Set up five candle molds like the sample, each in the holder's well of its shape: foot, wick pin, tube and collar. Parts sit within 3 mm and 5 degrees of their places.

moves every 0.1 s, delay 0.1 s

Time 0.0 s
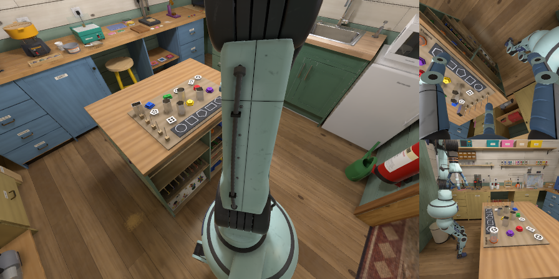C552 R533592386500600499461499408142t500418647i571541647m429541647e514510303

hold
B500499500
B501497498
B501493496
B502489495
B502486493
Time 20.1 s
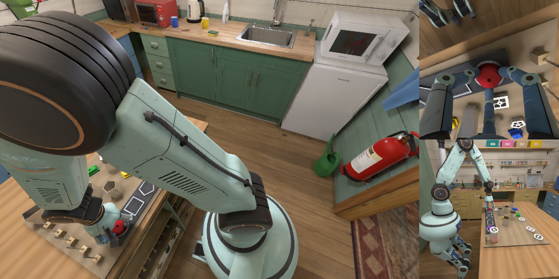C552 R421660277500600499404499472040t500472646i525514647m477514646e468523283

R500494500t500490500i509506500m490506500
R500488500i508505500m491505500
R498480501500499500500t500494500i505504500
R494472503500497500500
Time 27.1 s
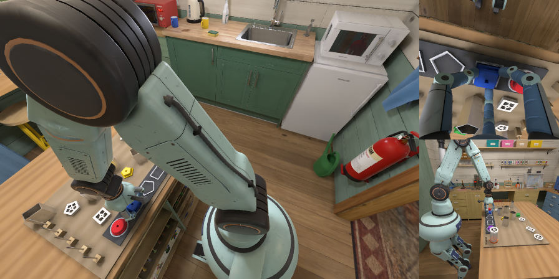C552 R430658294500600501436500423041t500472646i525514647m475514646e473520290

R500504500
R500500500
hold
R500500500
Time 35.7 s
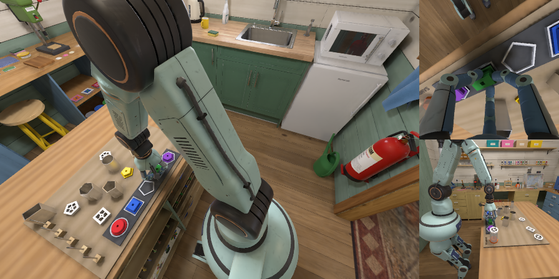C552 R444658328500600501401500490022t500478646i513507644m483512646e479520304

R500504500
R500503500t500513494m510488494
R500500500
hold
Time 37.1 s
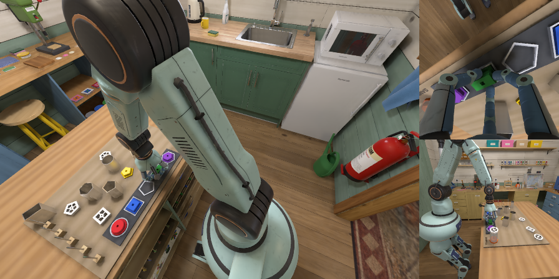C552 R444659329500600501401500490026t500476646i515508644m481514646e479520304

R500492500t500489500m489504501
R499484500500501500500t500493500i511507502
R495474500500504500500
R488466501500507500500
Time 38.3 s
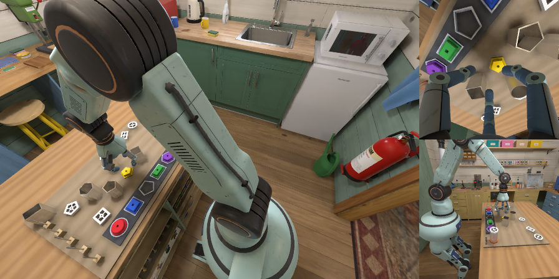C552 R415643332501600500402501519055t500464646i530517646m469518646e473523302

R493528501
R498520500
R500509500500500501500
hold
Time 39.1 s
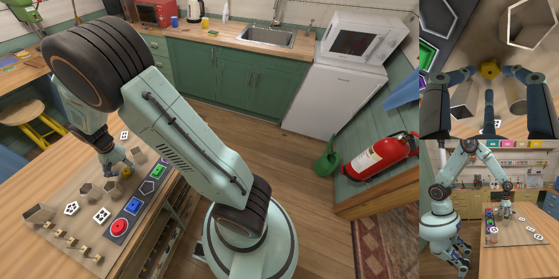C552 R410657332501600500403501525054t500465646i530517646m470518646e464531306

R500516499t500504500i496498500m504498500
R500511500t500504500i496498500m504497500
Rt500504500i496498500m504497500
R500501500t500504500i496498500m504498500
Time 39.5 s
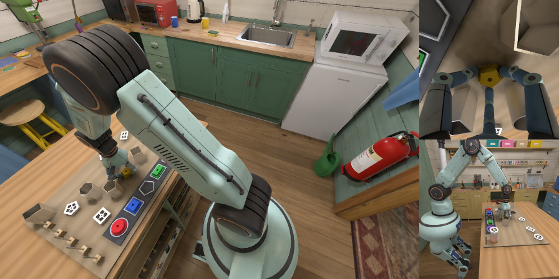C552 R411662332500600500403500525042t500470646i525515646m475514646e462533307

Rt500504500i496498500m504498500
Rt500504500i496498500m504498500
Rt500502500i501500500m499500500
Rt500503499i496497498m505497498
Rt500506498i491494496m510494496
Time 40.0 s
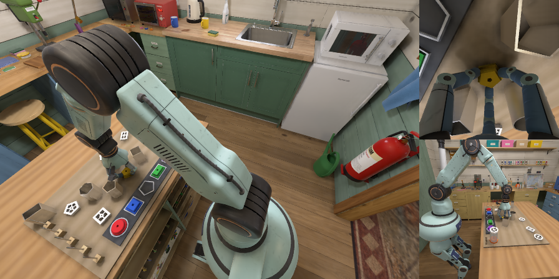C552 R411662332500600500403500525037t500473647i523514647m477513647e462533307

R500499500t500509496i487492494m513493494
R500492500i487493495
R501483499
R506472496500499500500t500506498i488494495m509497497
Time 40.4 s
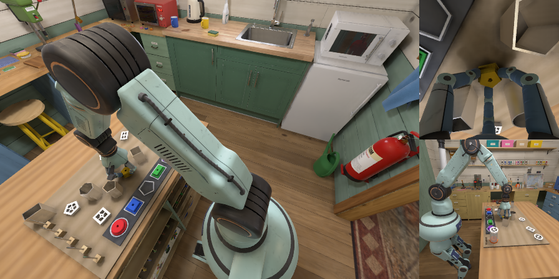C552 R411658332500600500403500525034t500475646i523513646m479511645e464531306

R513465492t500504499i490495496m507499498
R524468484500498500500
R534476477t500505498i489494495m509498497
R541489473499498499500t500507498i488493495m510498497
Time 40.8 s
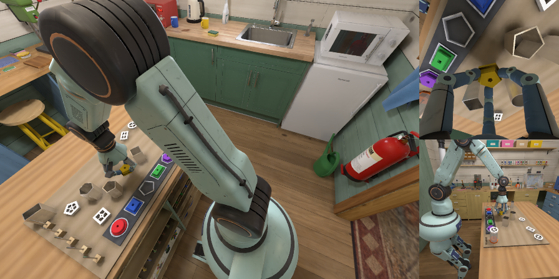C552 R420645325500600500403500523034t500475646i523513646m479511646e476521299

R542502472499498499500t500508497i487492494m512497496
R535517476t500506498i489493495m510498497
R527526482500499500500t500507497i487493494m511498496
R516526489t500506498i488493495m510499497
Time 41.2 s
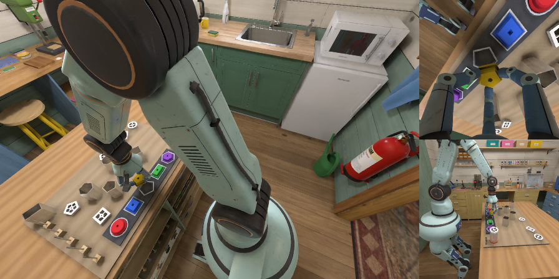C552 R436651315500600500402500520034t500475646i523513646m479512646e482517296

R506519496i487492494m511498496
R501510499i489493495m510498497
R500503500t500504499i490495496m508500498
Ri489494496
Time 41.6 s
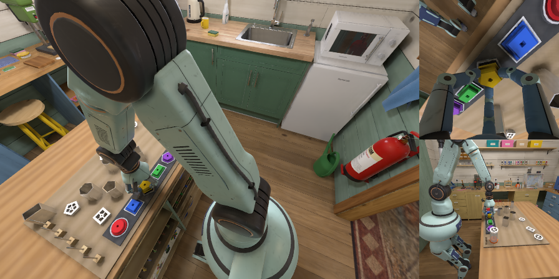C552 R437656314500600500402500520034t500475646i523513646m479512646e479519297

hold
R500500500
R501502500
R501505500500502501500
R501506500501502502500
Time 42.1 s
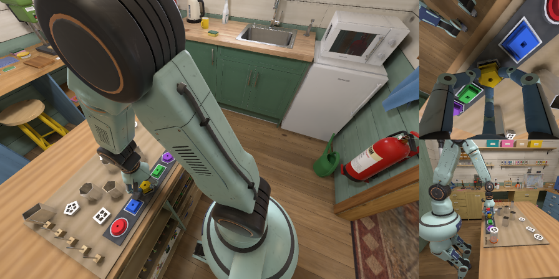C552 R438657314499600500402500521035t500475646i524513647m479513646e478519297

R500505500
R500505500
R500506500
R500505500
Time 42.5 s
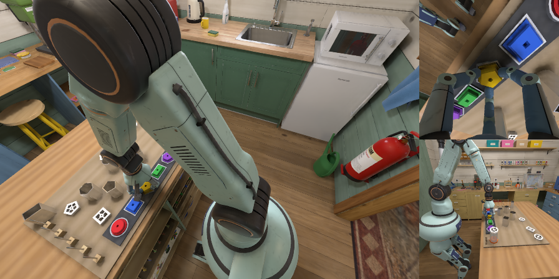C552 R438659314498600501402498522035t500475646i523513647m479513646e477520298

Ri487494495
R500500500t500505498i486493494m508498498
hold
Ri486493494
hold
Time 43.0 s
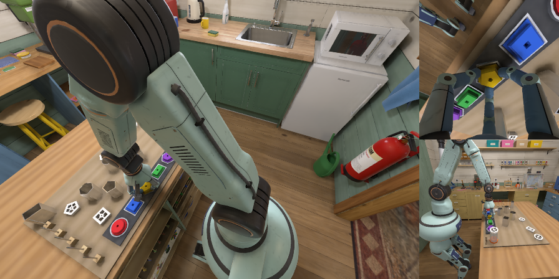C552 R438659314498600501402498522034t500475646i523513647m479512646e477520298

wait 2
R500500500t500503499i493497497m504499499
R500499500t500500501i499500500m501500500
Rt500498500i502501500m498501500
R500498500t500496500i504502500m497502500
R500492500m497502500
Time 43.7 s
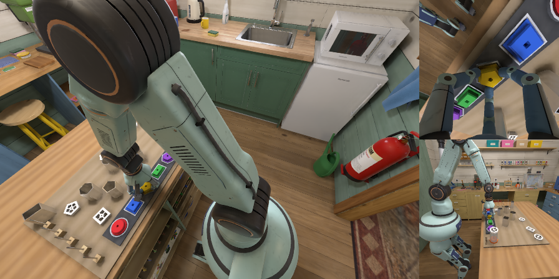C552 R438659314498600501402498522037t500474647i524514647m478513646e477520298

R500484499t500497500m497502500
R499473496499498500500t500498500m497502500
R497465492499495500500t500498500
R492464481500491499500
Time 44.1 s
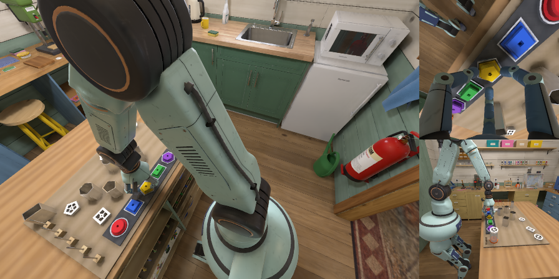C552 R438652313498600500402498521044t500470646i527516647m475515646e483517295

R487466470500487499500m499500500
R484474463500486499500
R482479459500485500500
R482484456499486499500
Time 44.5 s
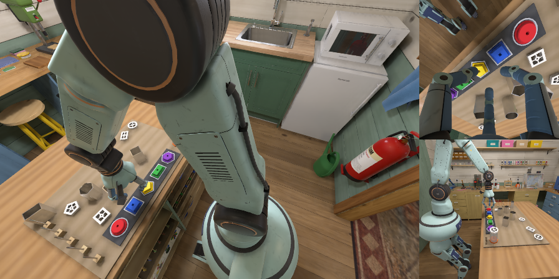C552 R433638302499600501400499504046t500469646i527516647m473515646e491512289

R481487455499486499500
R480491454499486500500
R480494454499486500500
R480497454499485499500
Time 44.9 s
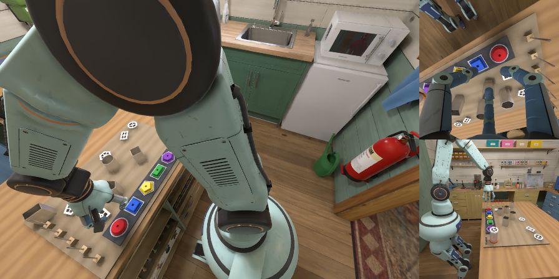C552 R424632283500600501402500482046t500469646i528516647m473515646e490512284

R481500454499486499500
R482503457499487500500
R484506462499489500500
R489509474499493500500
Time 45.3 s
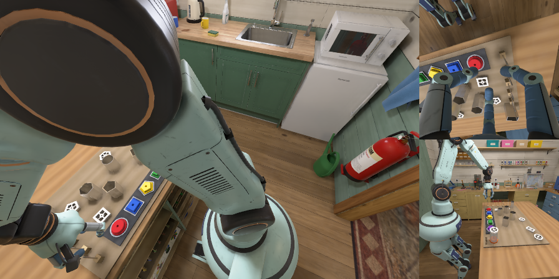C552 R416632263501600500408501462046t500469646i528516647m473515646e482515279

R493509485
R497506494500499500500
hold
hold
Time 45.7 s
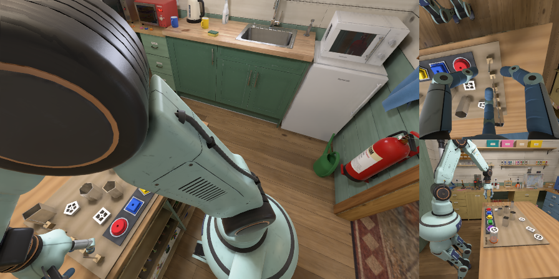C552 R413635255501600501410502456046t500469646i528516647m473515646e477518275

hold
R501503500499500501500t500511500i490494500m510495500
R502507499
R501512499500499501500t500512500i489494500m510494500
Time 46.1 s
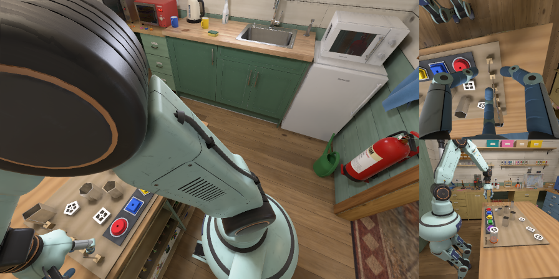C552 R413636255500600500410500456037t500474647i524513647m477513647e477518275

R500517500t500501500i497499499m502499500
R500517500t500504498i493496497m506496497
R500514500t500505500i495497500m504497500
R500508500t500504501i497498501m503498501
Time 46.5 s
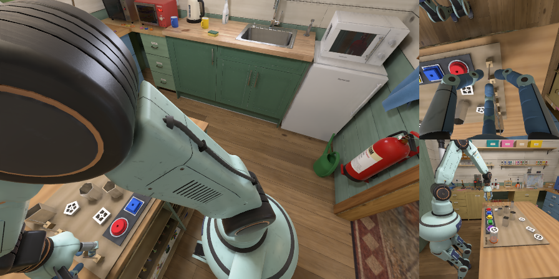C552 R413643255500600500411500455020t500481646i515509645m485509645e473520274

Rt500502501i499499501m502499501
Rt500502499i497498499m503498499
Rt500507497i491495496m508495496
Rt500504500i496498500m504498500
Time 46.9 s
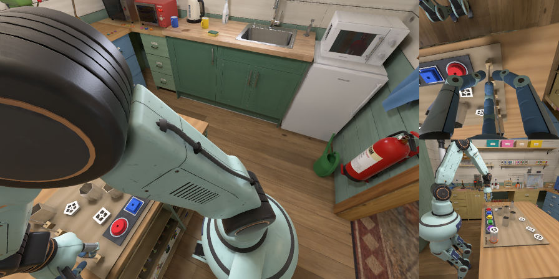C552 R413644255500600500411500455012t500485646i512507646m488507646e472521274

R501500500500501499500i498499501
R501500500501501499500t500501502i499500502m501500502
Rt500503501i497498501m503498501
Rt500505500i496498500m504498500
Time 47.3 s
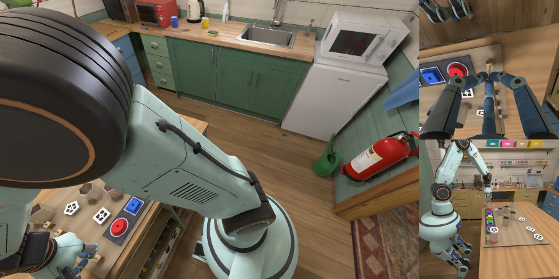C552 R413644255501600501410501456005t500489646i508505646m491505646e472521274

Rt500505500i496497500m501500500
R500499500t500502499i496498498m504498498
R500493500t500503497i494497496m506496496
R500484500i495497496
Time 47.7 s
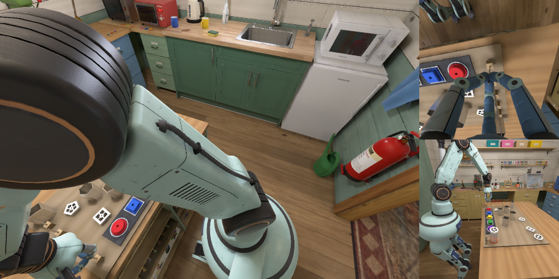C552 R413644255501600501410501456001t500492648i507504648m492505647e472521274

R500472500t500503498i496498497m505497497
R501463501m504498498
R504464509
R508469519
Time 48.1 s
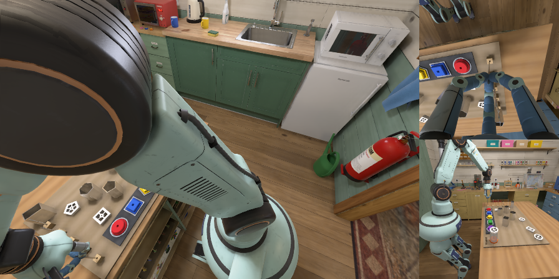C552 R413633255501600501410501456000t500491646i506504647m493504647e479517276

R513474531
R518479541
R520485546
R520489548m505498497
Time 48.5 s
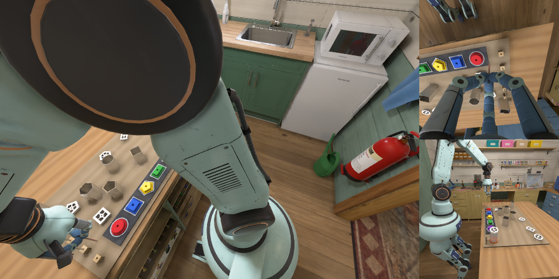C552 R419621267500600500410501456000t500491646i506504646m493504647e491512281

R520493548t500504498
R520495548
R521497549i495498497
R521498548
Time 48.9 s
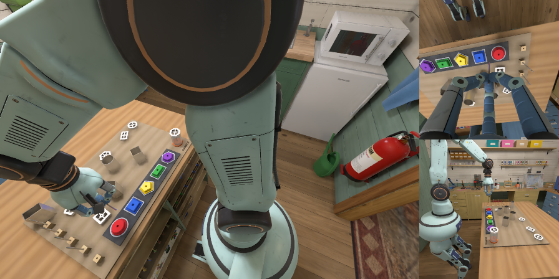C552 R428617288500600500410500456000t500492646i507504647m493504646e502509285

R520500548
R520502549
R520504549
R521506549
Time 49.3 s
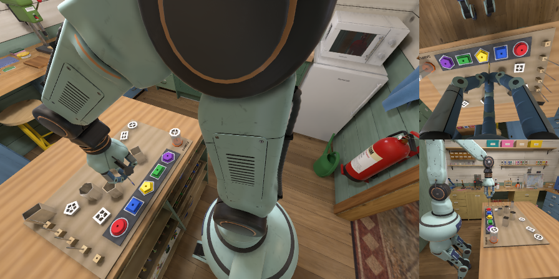C552 R437617309500600499410500456000t500492646i506504646m493504646e506508286

R521508549
R520510548
R520514547
R519517546
